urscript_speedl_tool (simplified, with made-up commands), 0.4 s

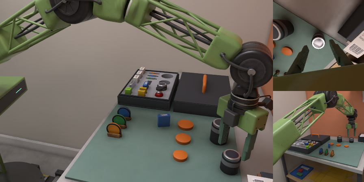R 257 428 512, 0 100 0, 49 0 -87, 67. Base. Camera 1332, 0 44 90, 100 1 0

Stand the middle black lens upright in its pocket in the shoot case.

speedl(in_tool([0.000, 0.002, 0.011, 0.00, 0.00, 0.00]), a=5)
rq_move(92)
set_base([0.000, 0.000, 0.000])
